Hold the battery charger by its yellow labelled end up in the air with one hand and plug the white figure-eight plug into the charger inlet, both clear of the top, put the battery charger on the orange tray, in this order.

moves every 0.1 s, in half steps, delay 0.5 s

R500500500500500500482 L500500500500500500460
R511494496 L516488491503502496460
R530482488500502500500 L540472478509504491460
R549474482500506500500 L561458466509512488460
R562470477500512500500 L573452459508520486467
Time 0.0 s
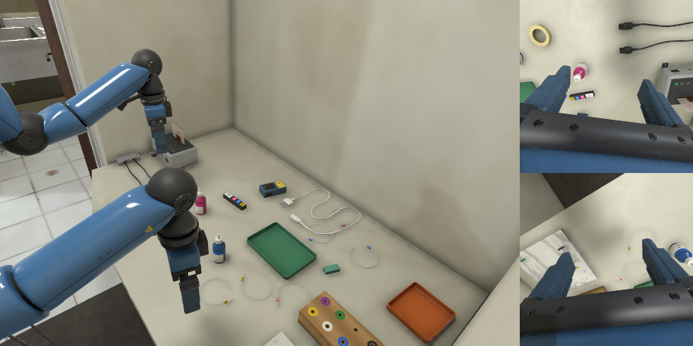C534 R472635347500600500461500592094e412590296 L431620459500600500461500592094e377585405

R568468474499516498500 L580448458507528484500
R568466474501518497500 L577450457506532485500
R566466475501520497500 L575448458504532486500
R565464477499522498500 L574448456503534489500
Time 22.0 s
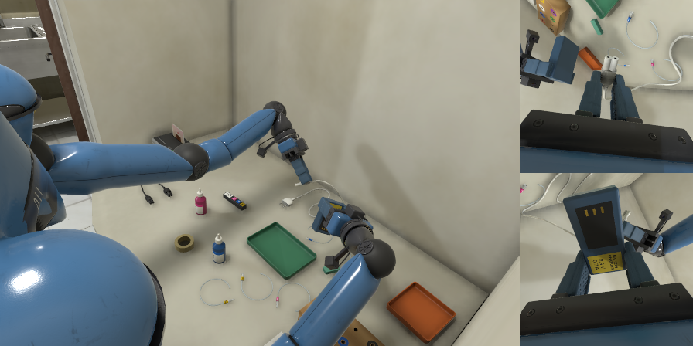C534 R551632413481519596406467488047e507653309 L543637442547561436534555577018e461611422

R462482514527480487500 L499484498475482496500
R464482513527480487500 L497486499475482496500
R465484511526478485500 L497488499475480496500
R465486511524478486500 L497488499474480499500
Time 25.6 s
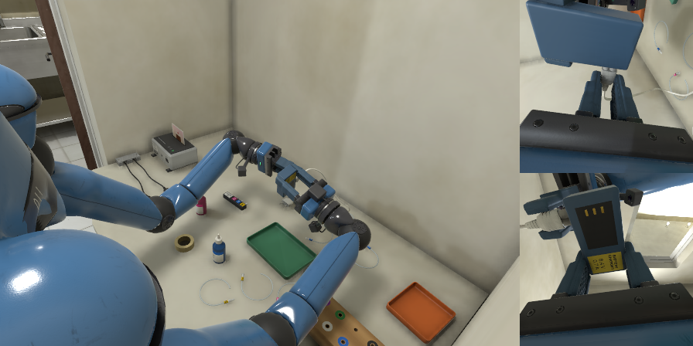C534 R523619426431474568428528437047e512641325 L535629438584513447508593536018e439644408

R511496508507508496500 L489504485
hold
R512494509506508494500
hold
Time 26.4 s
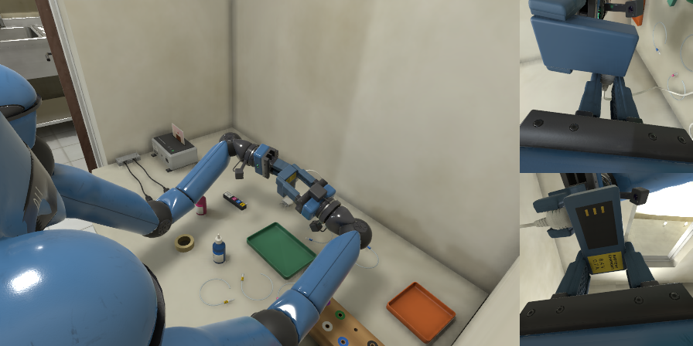C534 R523619426430474567429529436047e513640326 L534630437585513449508593536018e438646406

R495500496499502503500 L504498500
R495500496
hold
hold
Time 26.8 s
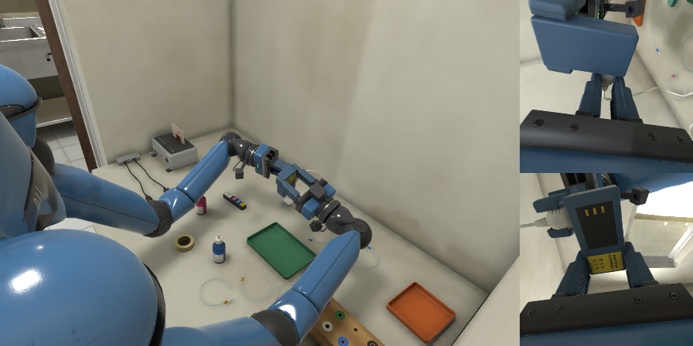C534 R523619426431474568427528437047e512641325 L534630437584513447508593536018e438646407

R497500499 L501498502
R498500501500498500500 L498498501502498499514
hold
hold
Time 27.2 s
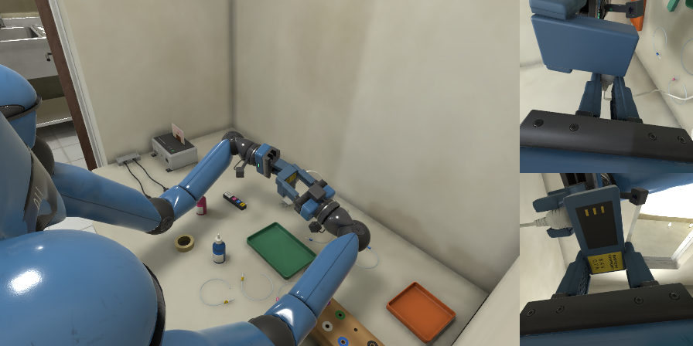C534 R523619426433474569426529439047e511642324 L534630436583513445508593535018e439645408

hold
R501498497 L495498503
R510500490497498495500 L475492525
R522504483496496489500 L452486550
R529508479492494482500 L444484556
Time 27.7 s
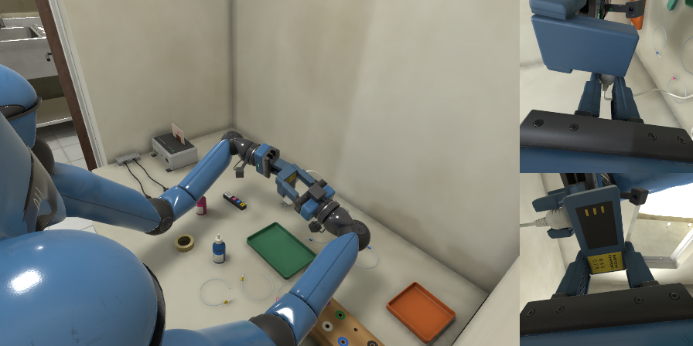C534 R523619426432474569427528438047e511642325 L534629437583513446509593536032e439645407

R529512474488490475500 L449484552
R531514473487488468500 L459486541
R533516473488488466500 L469490531
R536516471486488467500 L484494516
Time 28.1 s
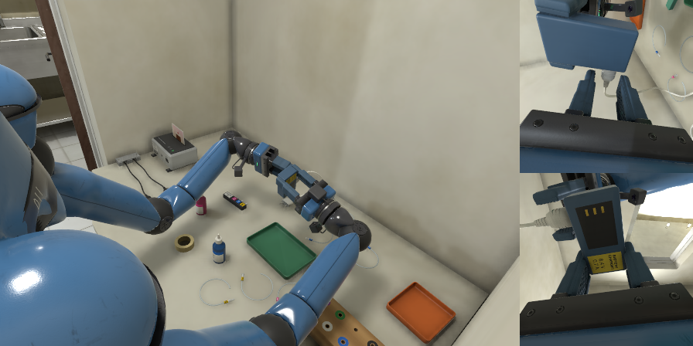C534 R525619424431477568428530437047e514641325 L530628440583513446509593536032e437644411

R538518470486490467500
R541520468486490467500
R542522465486488467500
R547522465488488466500
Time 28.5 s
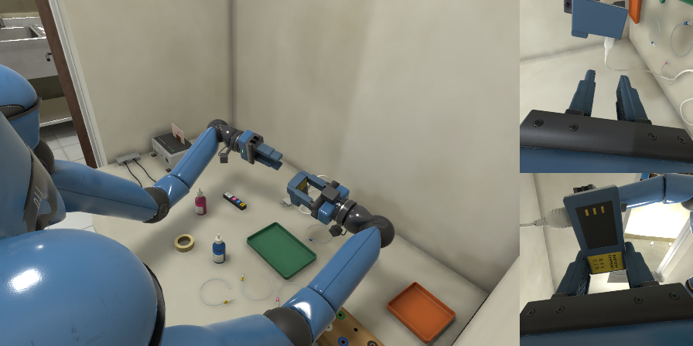C534 R532623418422501563442538428047e521634326 L519625452583513446509593536032e434641416

R547524465488490466500
R548524466490498466500
R550524467496506463500
R550524470499510462500
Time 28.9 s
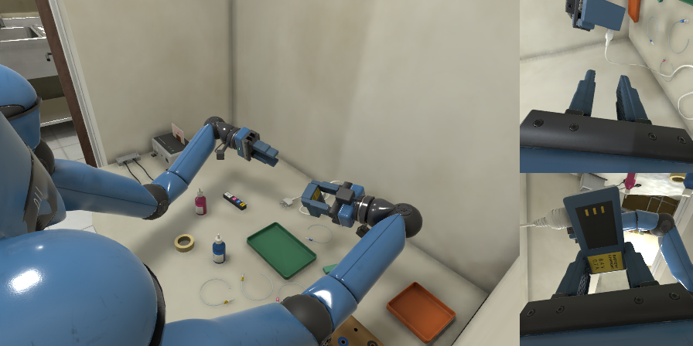C534 R540627412421524556456542421047e529626327 L519625452583513446509593536032e434640417

R550524470500510463500
R548524471498506464500
R548524471496504463500
R548524471495502462500
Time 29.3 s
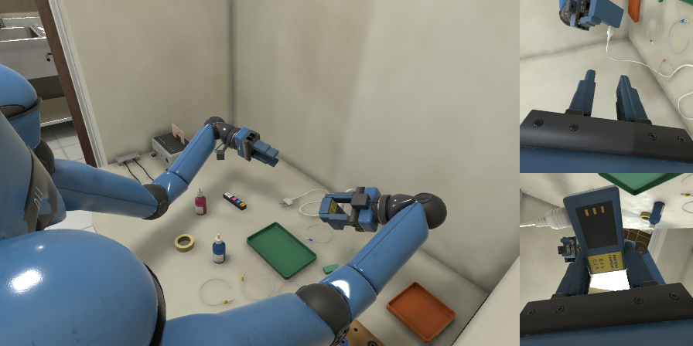C534 R553633403431551551472546416047e532623326 L519625453583513446509593536032e434640417

R546522472495500462500
R543522471493498463500
R542524469491498464500
R542524469488494466500
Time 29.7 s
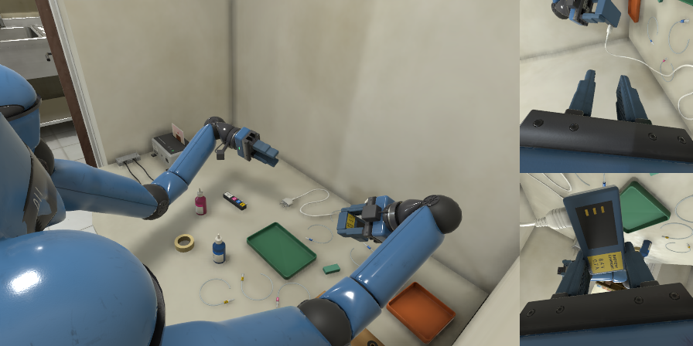C534 R564639397450569553481551416047e532627322 L519625452583513446509593536032e434640417

R542524469484492468500
R542524469481490470500
R541524468479490471500
R541524466475488472500
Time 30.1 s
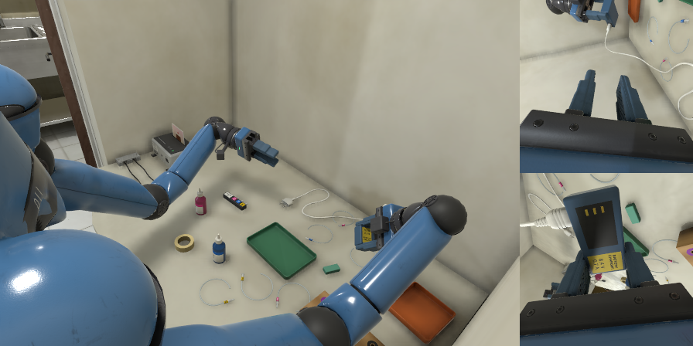C534 R574644390472583548496549413047e531630320 L519625452583513446509593536032e434640417

R538526465472486479500
R538528465470486487500
R537528463467488493500
R534530463470490500500
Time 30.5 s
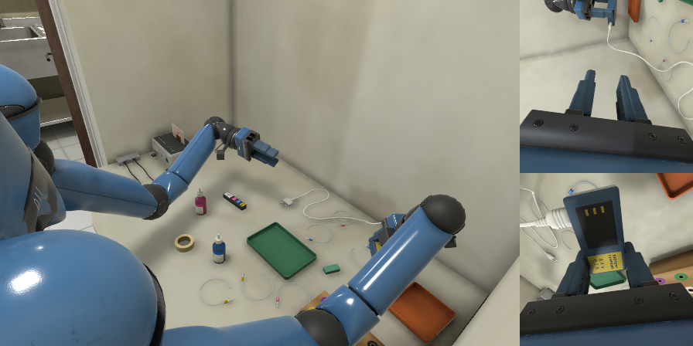C534 R582649384487592536511538408047e531629320 L519625452583513446509593536032e434640417

R532532464475492505500
R536540462486496503500
R539544462496500500500
R531542469
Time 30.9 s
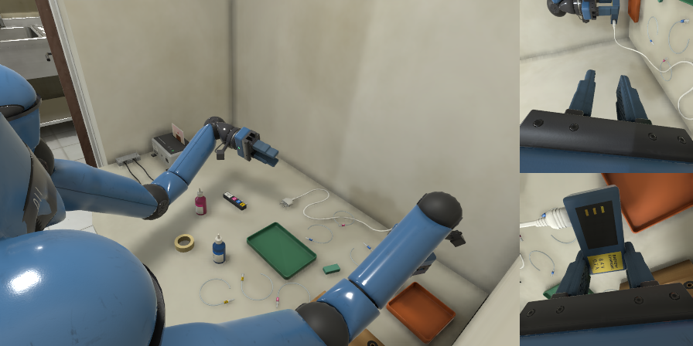C534 R592657375497599511526511404047e533624323 L519625452583513446509593536032e434640417

R521534479
R509518491
R503504496
hold
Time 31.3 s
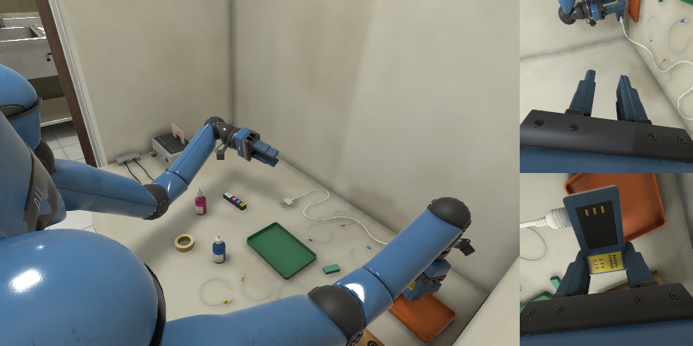C534 R600666367494600499529500404047e538618323 L519625452583513446509593536032e434640417

hold
hold
hold
hold
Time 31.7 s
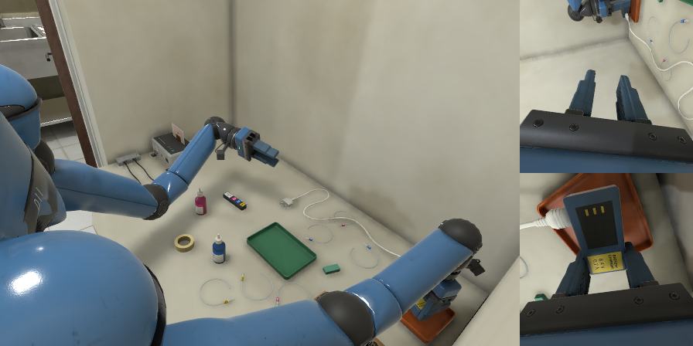C534 R602671364494600499529500404047e539618321 L519625452583513446508593536032e434640417

R500496500
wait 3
R501510497499498498500
R502522495
R502524495
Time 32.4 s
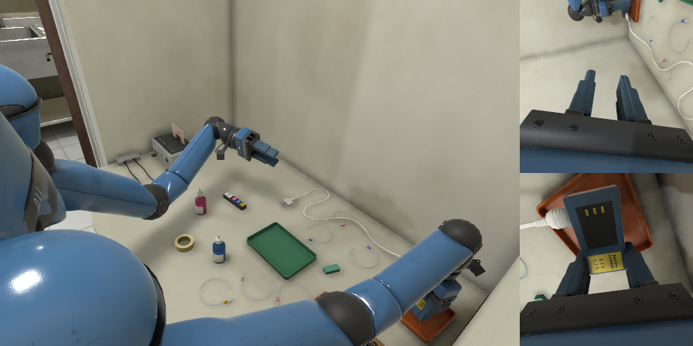C534 R603670364494600499529500404047e539618321 L519625452583513446509593536032e434640417

R503520496
R502518499
R500514500
R500508500
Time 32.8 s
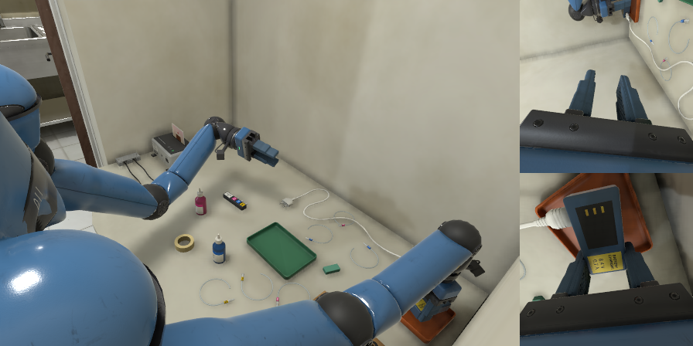C534 R603674363495600498530500404047e539619321 L519625452583513446509593536032e434640417

R498506501500500500511
R500504500
hold
hold
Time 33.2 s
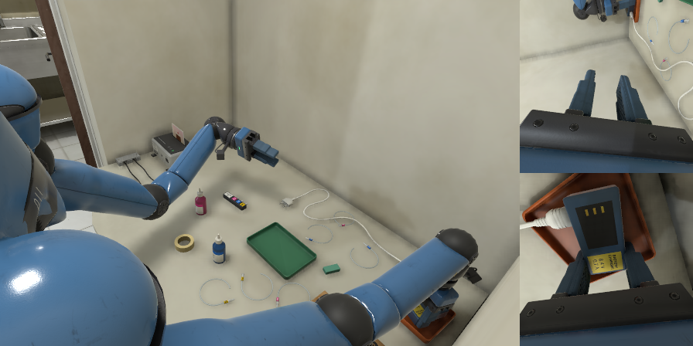C534 R603677363495600498530500404047e539619321 L519625452583513446509593536032e434640417

hold
hold
hold
hold
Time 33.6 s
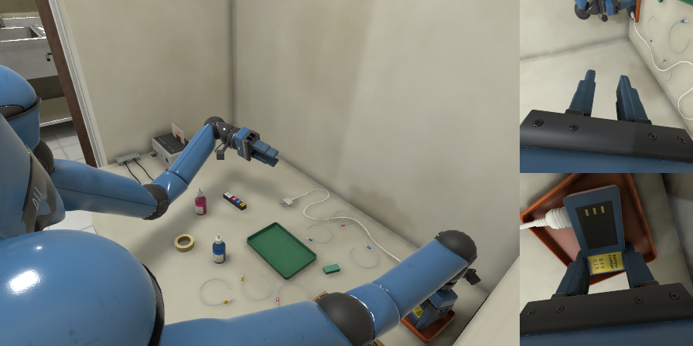C534 R603678363495600498530500404047e539619321 L519625452583513446509593536032e434640417

R498478501
R498454501
R497434502
R495422503500500500522
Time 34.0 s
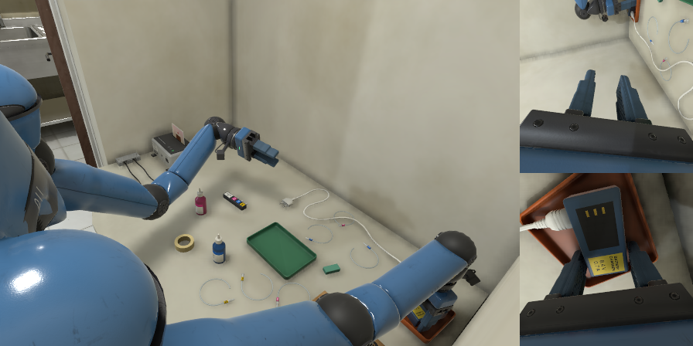C534 R603678363495600498530500404058e539619321 L519625452583513446509593536032e434640417

R493422508
R491432512502500499500
R491450517507500492500
R490466519510500485500
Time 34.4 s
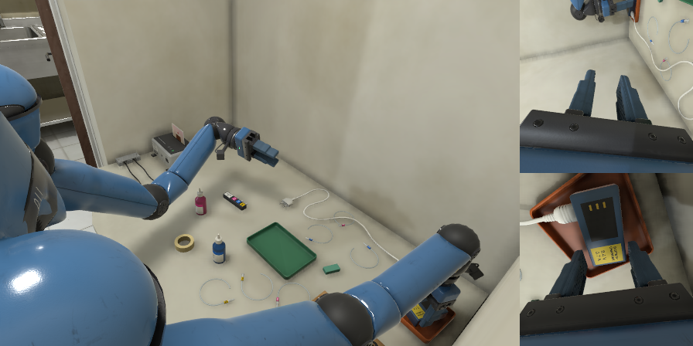C534 R603667363495600498530500404058e539619321 L519625452583513446509593536032e434640417

R488476520512500484500
R489480518511500487500
R492488511505500493500
hold
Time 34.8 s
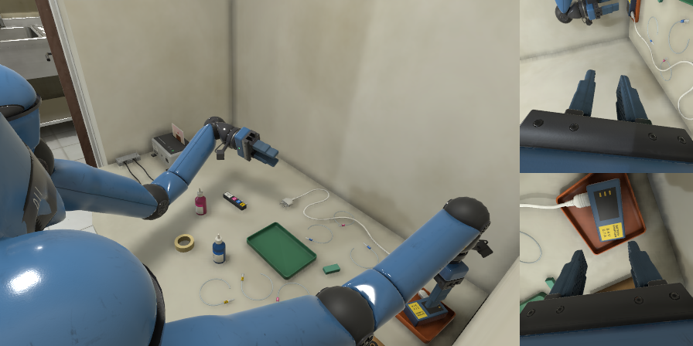C534 R601654366500600502530502404078e538618322 L519625452583513446509593536032e434640417

hold
hold
hold
hold
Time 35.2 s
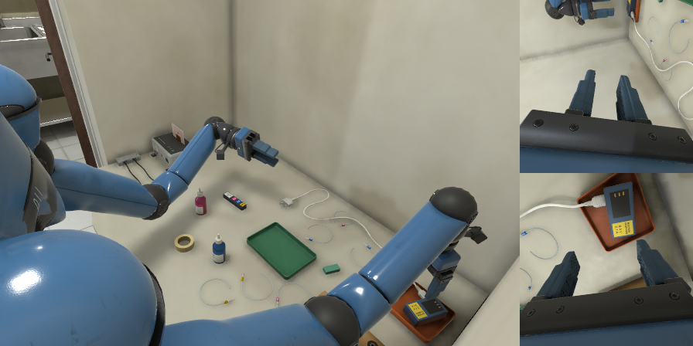C534 R599650370508599508530505405080e534623322 L519625452583513446509593536032e434640417

hold
hold
hold
hold
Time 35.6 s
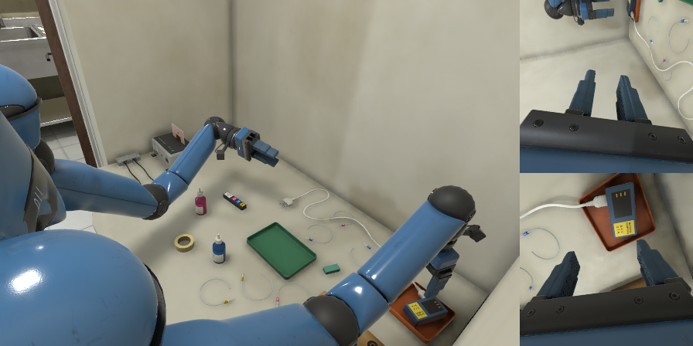C534 R599651370508599507530505405080e534623322 L519625452583513446509593536032e434640417

hold
hold
hold
hold
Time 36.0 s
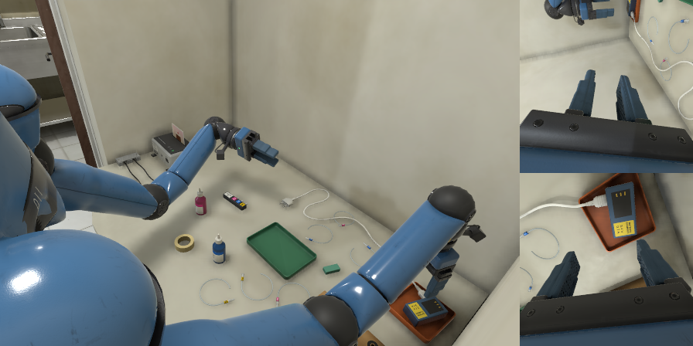C534 R599651370508599507530505405080e534623322 L519625452583513446509593536032e434640417

hold
hold
hold
hold
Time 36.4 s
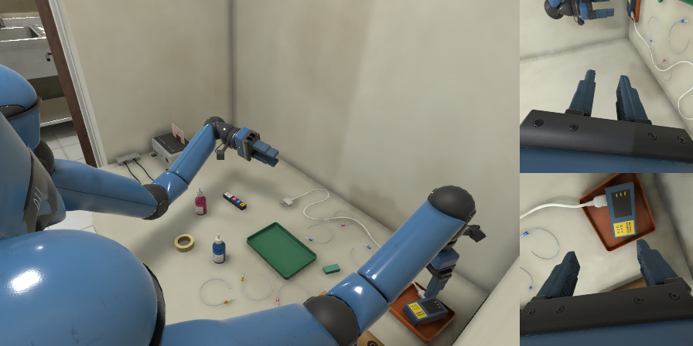C534 R599651370508599507530505405080e534623322 L519625452583513446509593536032e434640417

done
